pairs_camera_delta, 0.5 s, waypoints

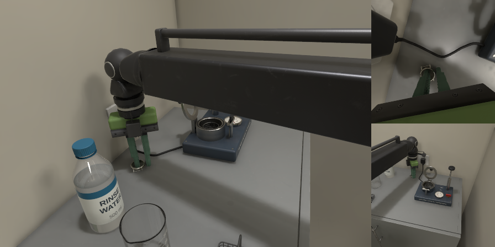R -115 101 633, 9 88 46, 98 -16 11, 18. Camera 1239, -9 -88 -47

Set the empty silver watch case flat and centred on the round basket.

position x=-1 y=-2 z=-2 grip=-12
